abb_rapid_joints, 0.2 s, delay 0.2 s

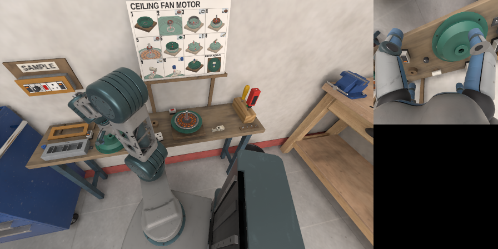R joints 58 -42 -6 136 22 37 12, 404 -320 111, 9 -33 -94, 72 -63 30, 160, tips 0 -99 154, 99 0 154, 0 100 154, -100 0 154. Torso joints 515. Base. Head -78 48. Camera -44 85 706, 14 -66 -74, -98 -21 0
MoveAbsJ [57.7,-42.3,-5.8,136.1,21.8,36.8,12.4], vmax, fine, tool0;
g_MoveTo 160.4;
Set_thumb [0.0,-99.3,154.3];
Set_index [99.1,0.0,154.4];
Set_middle [0.0,99.5,154.1];
Set_ring [-99.6,0.0,153.9];
Set_torso [514.9];
Set_base [0.0,0.0,0.0];
Set_head [-77.9,47.6];

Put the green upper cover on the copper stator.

MoveAbsJ [47.8,-40.7,3.4,129.8,24.6,37.0,23.0], vmax, fine, tool0;
Set_index [99.5,0.0,154.2];
Set_middle [0.0,99.7,154.7];
Set_ring [-99.7,0.0,154.5];
Set_base [-0.2,0.0,0.0];
Set_head [-77.8,47.6];
